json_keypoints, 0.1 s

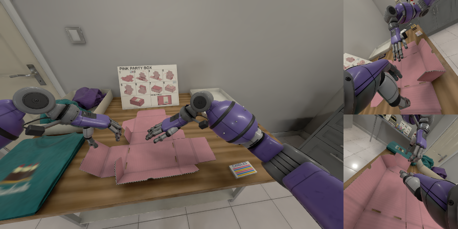R 523 -50 80, 1 1 -100, 18 98 2, 27, tips 56 104 74, 27 143 97, 5 148 108, -18 145 97. L 516 196 125, 0 0 -100, -36 93 0, 60, tips 15 -9 125, 21 -84 126, 4 -84 125, -12 -85 122. Base. Camera 191 -12 463, 80 -11 -59, -13 -99 0
{"right": {"points": [521.0, -52.2, 199.6, 518.3, -73.6, 79.3, 526.7, -27.4, 80.0], "thumb": [55.5, 103.6, 73.9], "index": [26.7, 143.2, 96.9], "middle": [4.6, 148.0, 107.7], "ring": [-17.9, 145.3, 97.4]}, "left": {"points": [515.2, 196.7, 245.0, 501.2, 233.7, 124.8, 529.9, 158.9, 125.1], "thumb": [14.9, -9.2, 124.8], "index": [20.8, -84.3, 125.5], "middle": [4.1, -84.3, 125.2], "ring": [-12.2, -84.8, 121.8]}, "base": [0.0, 0.0, 0.000]}

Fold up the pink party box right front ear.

{"right": {"points": [512.0, -69.2, 223.2, 507.6, -87.6, 102.3, 521.4, -41.3, 104.4], "index": [26.7, 143.3, 96.8], "middle": [4.6, 153.0, 102.4], "ring": [-17.9, 145.5, 97.6]}, "left": {"points": [522.8, 190.4, 238.6, 514.7, 231.3, 119.2, 530.3, 153.1, 118.0], "thumb": [15.2, -8.9, 124.8], "index": [20.8, -85.0, 125.5], "middle": [4.1, -84.9, 125.3]}, "base": [0.0, 0.1, 0.000]}
